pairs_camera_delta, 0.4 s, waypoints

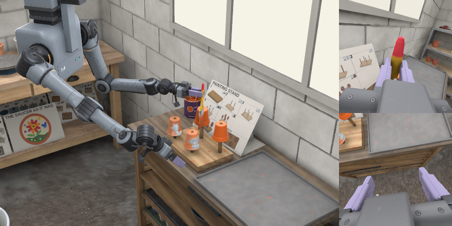R 21 189 1987, 55 50 67, 55 40 -74, 94. L 167 -103 2483, 93 18 -33, -38 44 -82, 20. Base. Camera 2300, -1 -88 -48

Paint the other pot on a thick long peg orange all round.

R: position x=+0 y=+0 z=+0 | L: position x=+0 y=-53 z=-24 rotation rx=+0.3 ry=+0.0 rz=-0.1 grip=-20 | base forward=+0 left=+0 turn_left=+0.0
